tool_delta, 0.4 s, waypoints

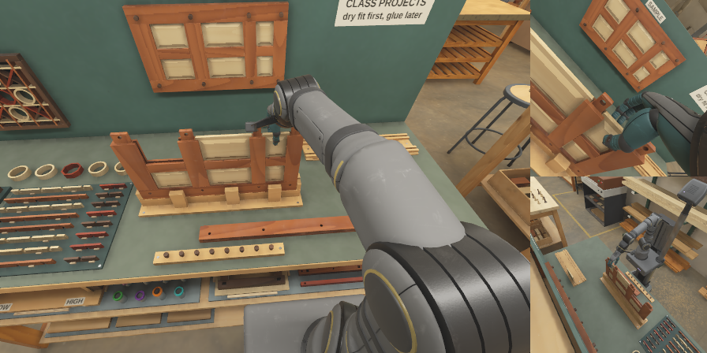R 22 382 482, -2 99 12, -13 -12 99, 28, tips 12 19 104, 20 59 105, 5 59 105. Base. Head -5 48. Camera 1493, 0 74 67, 100 0 0

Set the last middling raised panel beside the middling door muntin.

R486481441499505500501t500501500i500500500m500500500 B500500500 E499500
